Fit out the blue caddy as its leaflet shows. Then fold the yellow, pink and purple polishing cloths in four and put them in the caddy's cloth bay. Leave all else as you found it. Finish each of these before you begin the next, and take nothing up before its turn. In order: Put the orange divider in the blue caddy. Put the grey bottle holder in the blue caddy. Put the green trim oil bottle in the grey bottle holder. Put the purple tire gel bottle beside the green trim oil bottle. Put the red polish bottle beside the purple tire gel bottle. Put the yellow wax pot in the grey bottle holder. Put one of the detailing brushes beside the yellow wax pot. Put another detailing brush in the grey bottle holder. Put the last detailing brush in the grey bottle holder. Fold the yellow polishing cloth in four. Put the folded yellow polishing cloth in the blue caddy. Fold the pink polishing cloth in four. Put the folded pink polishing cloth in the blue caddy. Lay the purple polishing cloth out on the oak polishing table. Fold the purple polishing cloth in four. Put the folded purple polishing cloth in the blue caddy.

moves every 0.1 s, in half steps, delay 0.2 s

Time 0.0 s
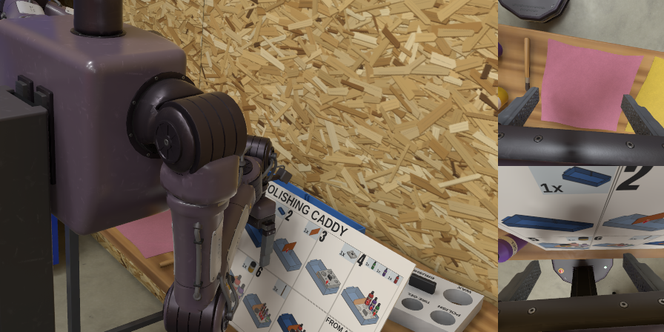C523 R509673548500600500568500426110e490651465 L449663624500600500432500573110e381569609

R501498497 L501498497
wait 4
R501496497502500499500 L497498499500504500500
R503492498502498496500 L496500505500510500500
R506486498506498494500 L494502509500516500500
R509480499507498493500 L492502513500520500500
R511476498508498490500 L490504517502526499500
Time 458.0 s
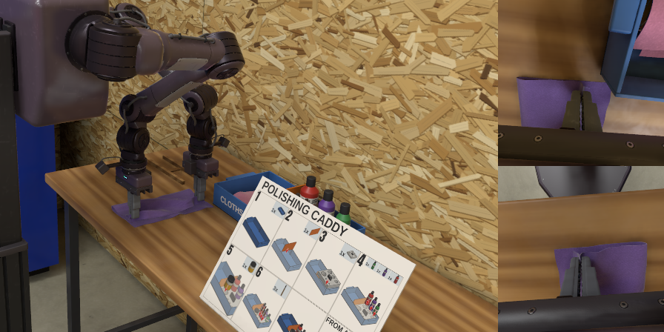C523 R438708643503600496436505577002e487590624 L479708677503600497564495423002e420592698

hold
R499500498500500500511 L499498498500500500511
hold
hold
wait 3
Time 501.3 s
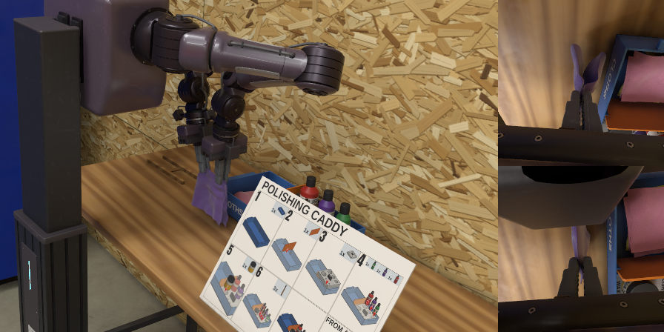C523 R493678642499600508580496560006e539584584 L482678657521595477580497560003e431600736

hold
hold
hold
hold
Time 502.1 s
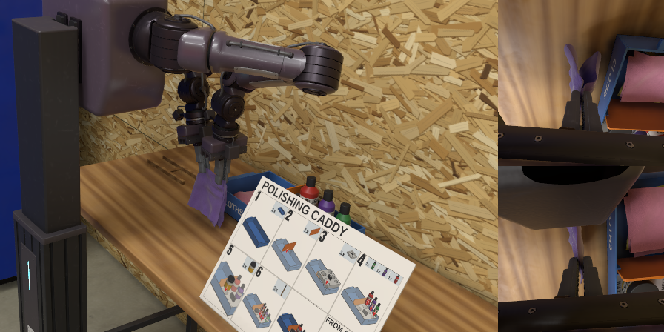C523 R494678642499600508580496560006e539584584 L482678658521595477580497560003e431600736

hold
hold
hold
hold
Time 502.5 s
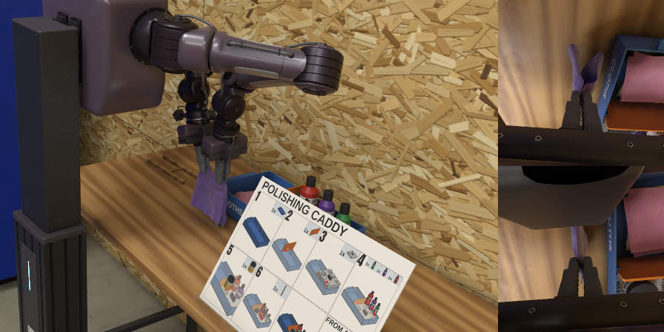C523 R494678643499600508580497560006e539584585 L483678658521595477580497560003e431600736

hold
hold
hold
hold
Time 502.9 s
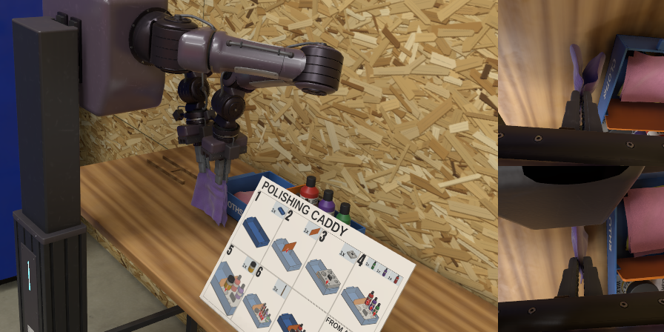C523 R494678643499600508580497560006e539584584 L483678658521595477580497560003e431600736

hold
hold
hold
hold
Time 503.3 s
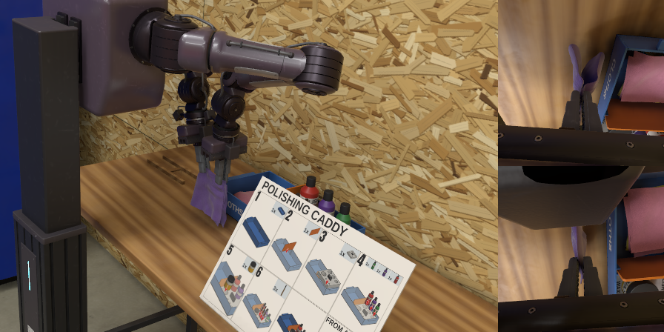C523 R494678643499600508580497560006e539584584 L483678658521595477580497560003e431600736

R501500504 L502500503
R505500507 L505500507
R508500509 L508500509
R512500511 L512500511
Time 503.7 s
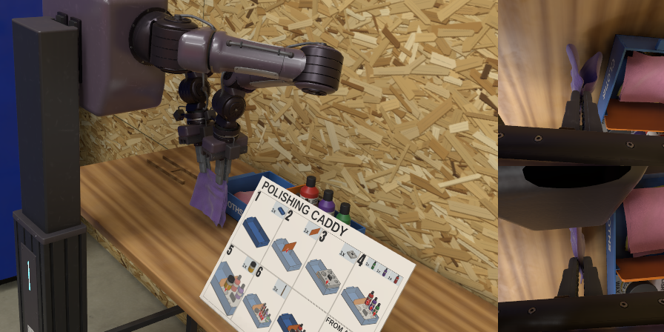C523 R495678643498600508580497560006e539584585 L483678659521595477580497560003e431600736

R517500515 L517500515
R521500517498500501500 L519502516
R522502519 L520502518
R522502519 L521502520498500501500
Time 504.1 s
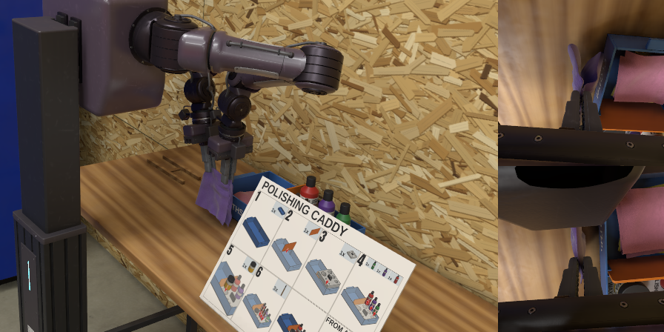C523 R499679646498600507580497560006e539583585 L487679662521595477580497560003e431599736

R520502518 L522502519
R520504518500500500500 L521504517
R519506516498500501500 L519506516
R520508515498500501500 L519508516498500501500
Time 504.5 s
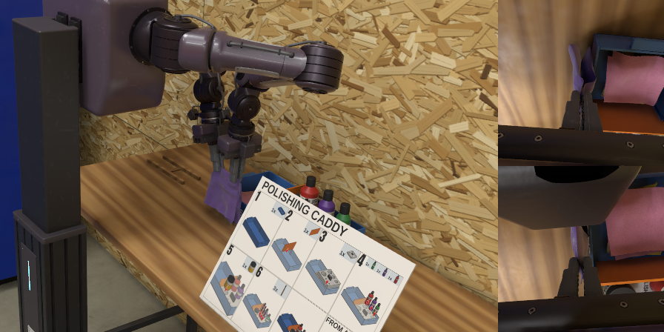C523 R504679650498600507580498560006e539583586 L492679665520595476580498560003e431599736

R519510516499500503500 L519510516
R519512516499500503500 L519512516498500501500
R519512516498500501500 L517514515499500503500
R517514515497500502500 L517514515499500503500
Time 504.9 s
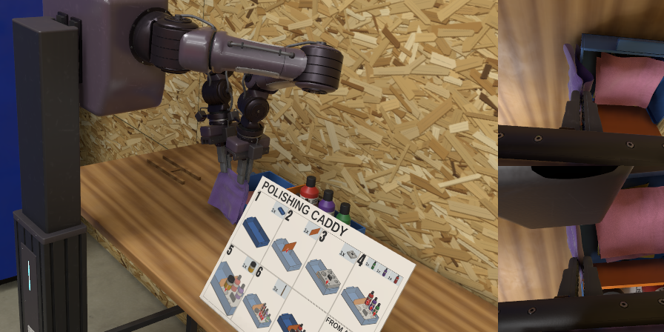C523 R509682654496600506580500560006e539584588 L498682669519595475580500560003e432600735

R517514515e500502522 L516514516498500501500
R516512516499500503500e500496522 L516514516497500502500
R517512518499500503500e499504520 L516512516497500502500
R517514515497500502500e499510520 L517512515497500502500
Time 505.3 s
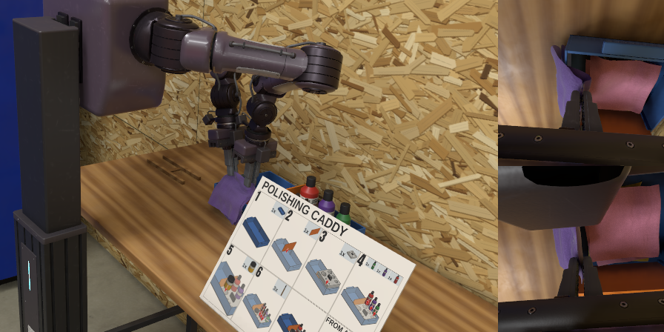C523 R514686658494600504580503560006e539584592 L502686673517595474580503560003e433601734

R519514514497500502500e500504522 L519514514
R519514514498500504500e499506520 L519514516499500503500
R519512516e499506523 L519512516498500504500
R517512518498500501500e498506526 L519510516498500504500
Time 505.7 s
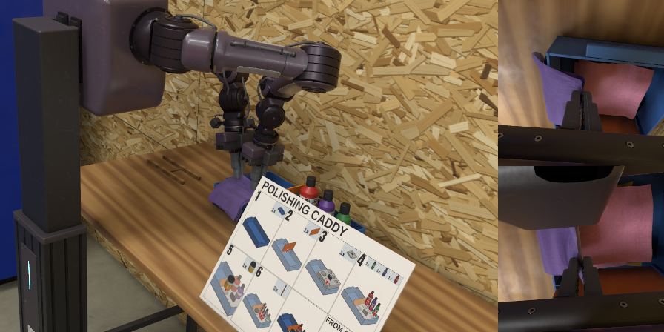C523 R518689661491600502580506560006e539586596 L507689676514595472580505560003e436601732

R517512515497500502500 L516512516
R517510515498500504500 L517512515497500502500
R519510516498500504500 L519512516
R519510516 L519510516498500504500
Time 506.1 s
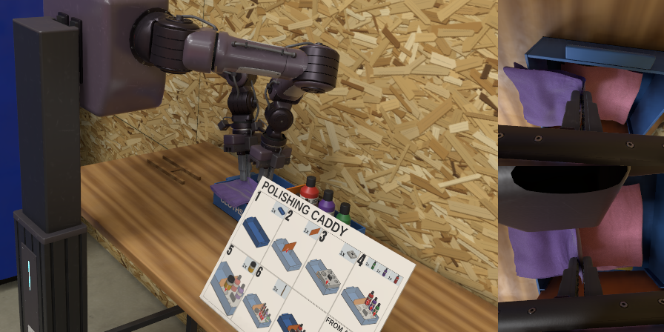C523 R523692665488599500580509560006e539587600 L512692680512595470580509560003e439602729

R519510516497500502500 L519508516498498504500
R519508516497500502500 L519508516497500502500
R519506516498500504500 L519508516497500502500
R519506516 L519506516
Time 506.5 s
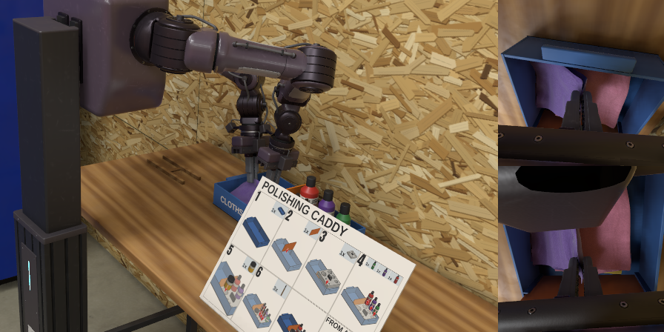C523 R528695668486599498579512560006e538589605 L517695683509594468579512560003e443602724

R519508516497500502500 L519506516499500503500
R520506515497500502500 L519506516498500504500
R517504515498500501500 L516506516498500504500
R513504513498500501500 L512504514
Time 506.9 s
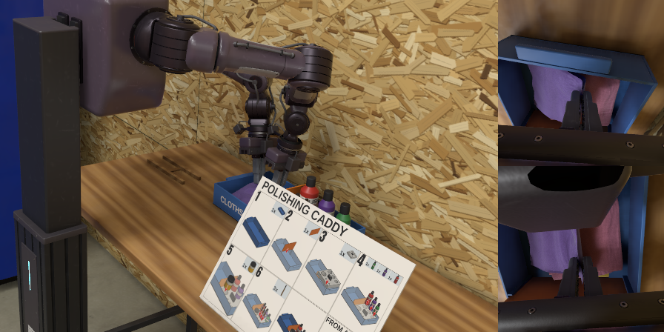C523 R532696672484599496579515560006e537590609 L521696687507594467579515560003e446602720

R508502509 L507500507
R505500507500500500500 L503498505498500501500
hold
hold
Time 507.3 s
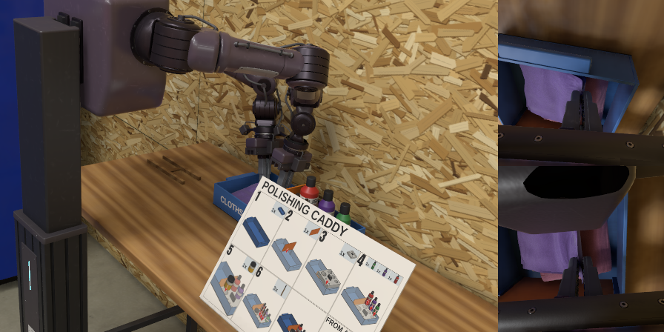C523 R536698674482598495579517559006e536591614 L525698690506594466579517559003e452602712

hold
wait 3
L491498501
R496498501 L490498500
hold
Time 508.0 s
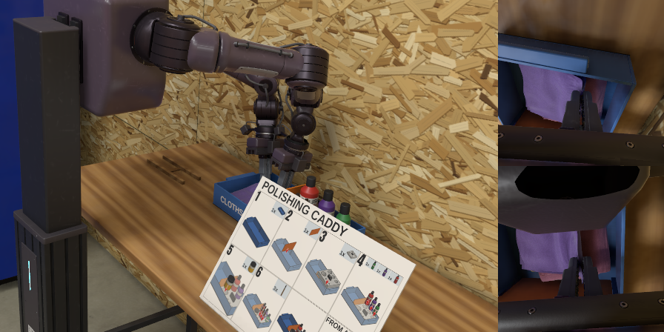C523 R536698674482598496579517559006e536591614 L525698690505594465579517559003e452602712

hold
hold
R499502498498500501500 L496500501
R500504500 L498504501
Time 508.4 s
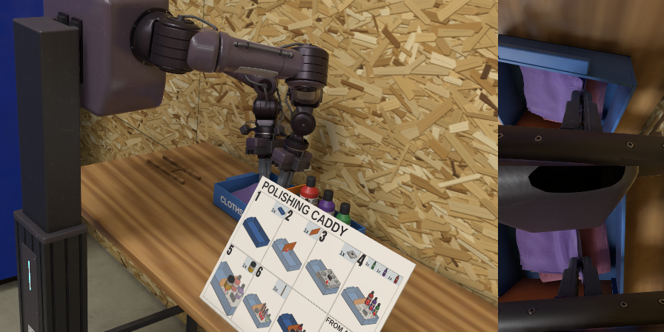C523 R536698675483598496579517559006e536591615 L524698690505594465579517559003e451602712

R501504502 L498506501
R500504500500500500510 L496504501500500500513
R499502498 L494500499
hold
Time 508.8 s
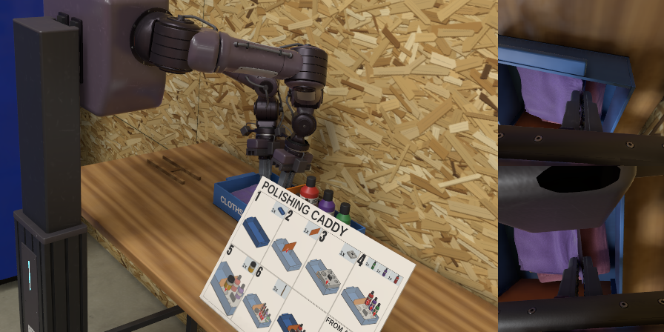C523 R537699675482598495579518559006e535592616 L525699690505594465579517559003e452602710

hold
hold
hold
hold
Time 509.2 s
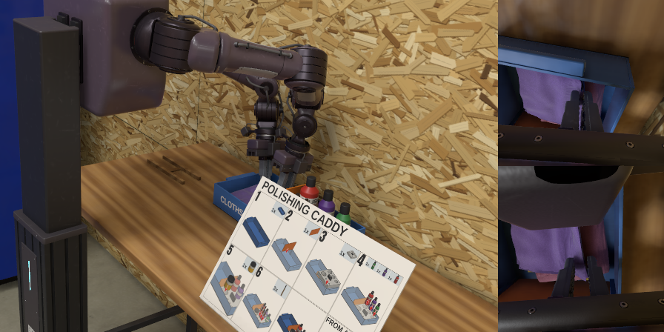C523 R537699675482598495579518559016e535592616 L525699690505594465579518559016e453603710

hold
R497498499 L494498499
R498496501 L496496501501500497500
R502494503501500497500 L498492504
R503492505502500496500 L501490504502500499500
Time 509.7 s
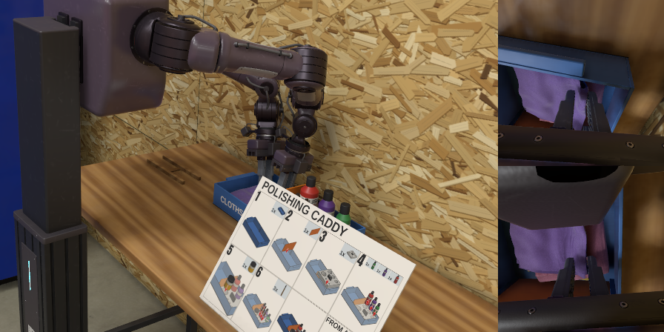C523 R537699675482598495579518559016e535592616 L525699690506594466579517559016e452603710

R503490505 L501490504503500498500
R502490503502500499500 L499490503502500496500
R501488504502500496500 L499488503502500496500
R498480501504500495500 L495480503505500497500
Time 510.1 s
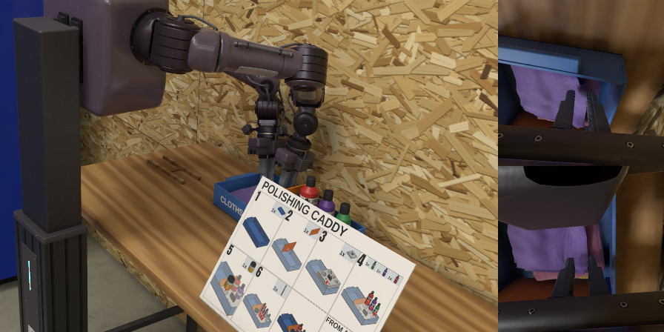C523 R538697676483599496579516560016e536591616 L527697691507594467579515559016e452602711

R496470498504500495500 L489470502506500498500
R495464496504500495500 L488464501508500497500
R495462496504500495500e505476487 L487462502508500497500e491474526
R490454492503500493500 L480454502511500498500
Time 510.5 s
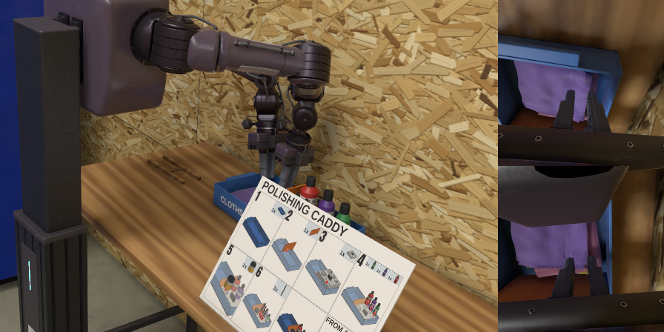C523 R538692676487599499579511560016e537588611 L526692692509595471579510560016e450599717

R483448490503500491500 L475448503512502499500
R480444489503500491500 L471444503514502500500
R483446490503500493500 L472446502514500500500
R489466495502500496500 L483466500
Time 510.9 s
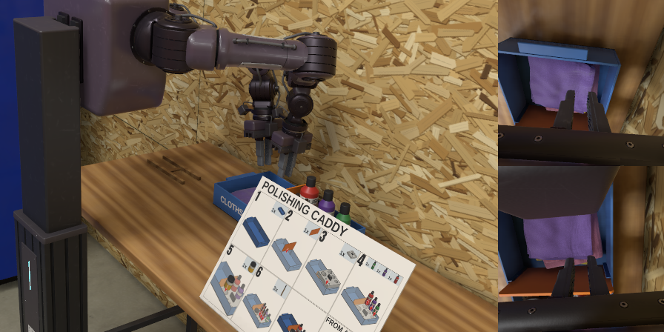C523 R536681674493600502580504560016e539581605 L522681693510597480580504560016e446591725

R494490499 L493488500
L497500502
hold
R497498499
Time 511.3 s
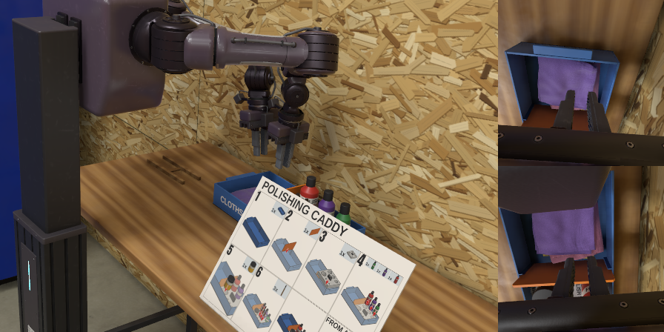C523 R535677673495600503580502560016e539580603 L520677693511598484580502560016e445589726

hold
R496496498 L496498498
R496496498
hold
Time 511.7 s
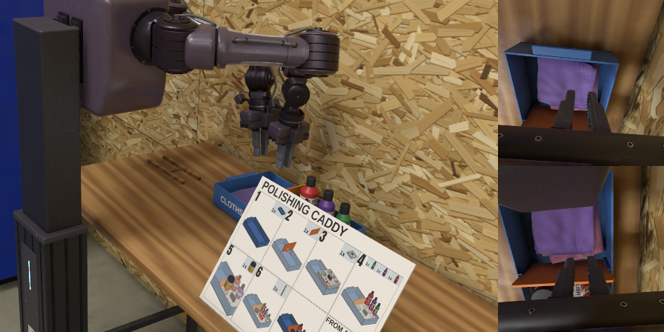C523 R535677673495600503580502560016e539579603 L520677693510598483580502560016e445589726

hold
R491494494500500500503 L487494499501500502504
R487488487499500498511 L477488499503500501511
R481480479 L464482498
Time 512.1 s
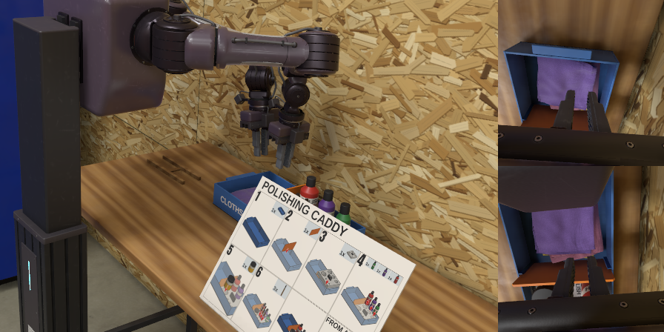C523 R534676673495600503580502560016e539579602 L519677692510598484580502560016e445589727

R475472474502498499518 L454478497503500501516
R470466467501498497500 L444472497504498502500e477470526
R468464461499500498510e500478471 L434470496504498502511e472462529
R470464460499498498500e498466472 L431470499504500502500e466466528
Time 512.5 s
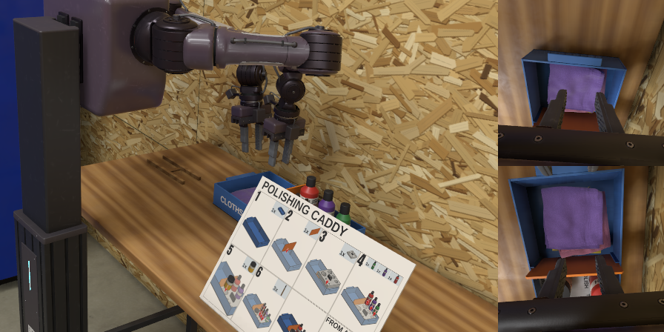C523 R531672668496600503579501561038e539578598 L512673692510599486579501561037e441588731

R468466461499498498510e498468472 L432472503504500502510e469464529
R470472463499500498500e496480473 L431476509e463468528
R471476464499500498511e496482476 L429480510501500502510
R471480464e496484476 L430484514501500502500
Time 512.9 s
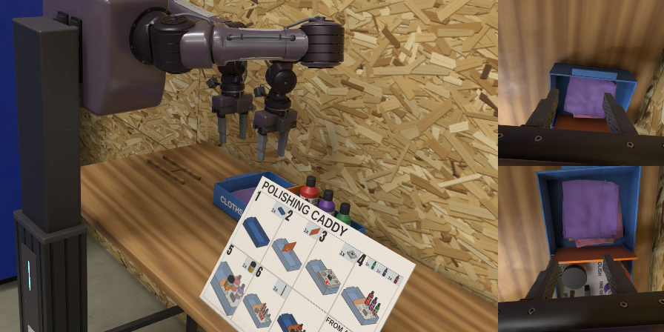C523 R524664658498600503579500561058e539571588 L496666692509599489579500561058e431578740

R472482466499500498510e495482479 L430486519504500502511e455470523
R473486465497500499500e496488481 L429488520e453468520
R475484467497500499510e496492481 L429486517501500502510e447482522
R475486467e495486482 L429486520501500502500e441490521
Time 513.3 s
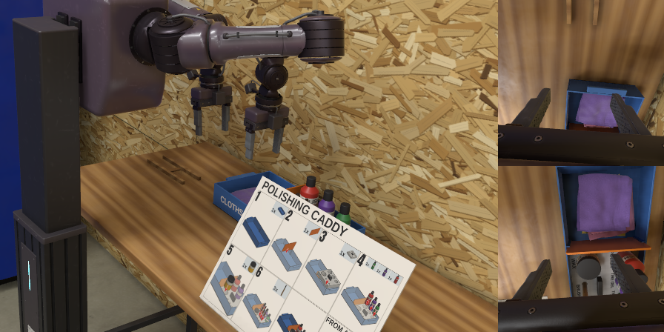C523 R518660652499600502579499561079e538568584 L482663696508599491579499561079e423574744

R473486465499500498510e491478484 L429488520501500502510
R473484468 L429488520501500502500
R473486468497500499507 L430488519502500503507
R477488470 L439490518e448484506
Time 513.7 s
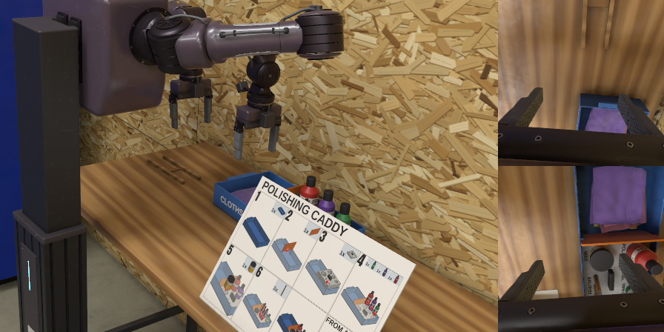C523 R512657643500600501579499561099e536564577 L465660701507599492579499561099e405570750

R483490475500500500504 L451492514501500502503e458476502
R488492482500500500500 L464494510e468484500
R491494487 L473496506
L485496503
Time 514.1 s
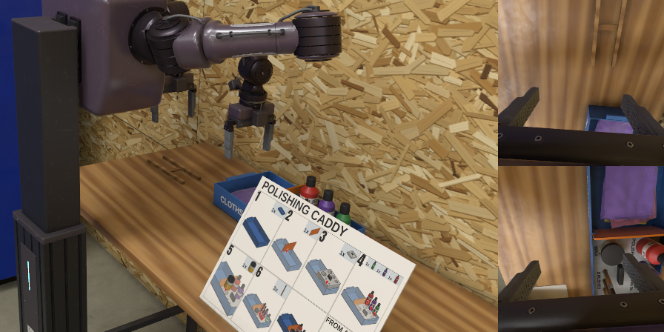C523 R509655638500600500579500561110e535564573 L454658704506600493579500561109e395567751

R498498497
hold
hold
hold
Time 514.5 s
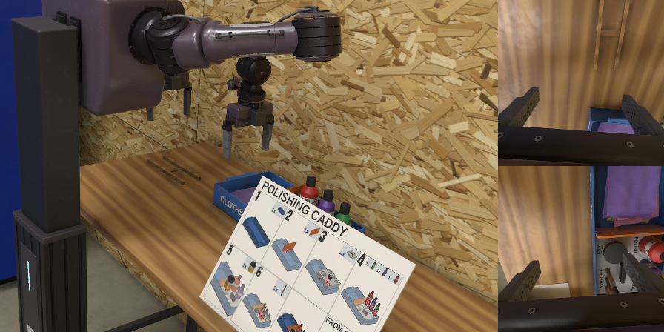C523 R508654637500600500579500561110e535564572 L452658705506600493579500561109e393567751

hold
R497500499 L499500498
L500500500
R500500500 L500500500
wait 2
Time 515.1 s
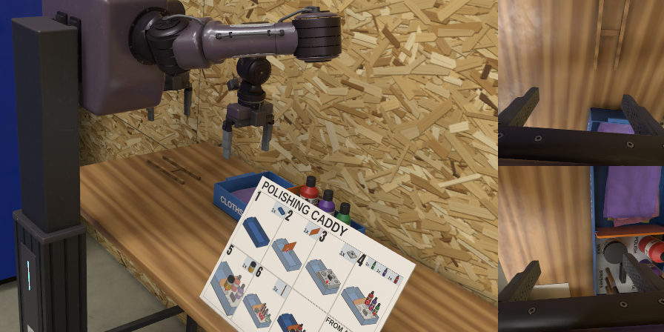C523 R508655637500600500579500561110e535564572 L453658705505600493579500562109e393567751

hold
hold
hold
hold
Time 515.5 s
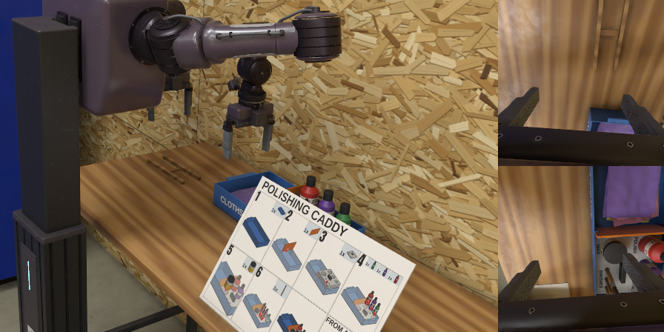C523 R508655637500600500579500561110e535564572 L453658704505600493579500562109e393567751

hold
hold
hold
hold
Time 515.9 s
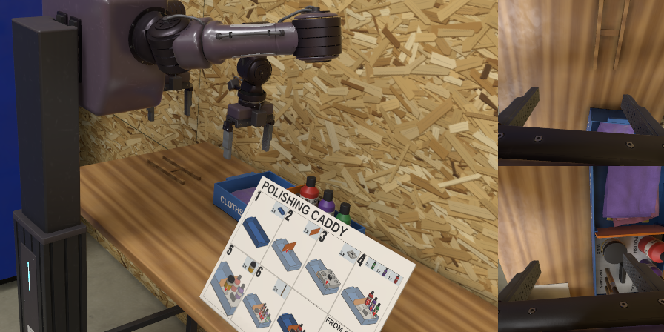C523 R508655637500600500579500561110e535564572 L453658704505600493579500561109e393567751

done
